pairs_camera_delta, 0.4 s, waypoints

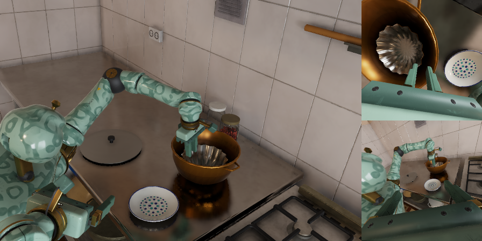R -207 156 732, 22 -18 96, 95 27 -16, 110. L 39 113 1265, 4 80 59, -61 49 -62, 23. Camera 881, 7 -87 -49

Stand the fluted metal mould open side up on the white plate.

R: position x=+0 y=+0 z=+0 | L: position x=+3 y=+72 z=+55 rotation rx=+0.0 ry=-0.1 rz=+0.1
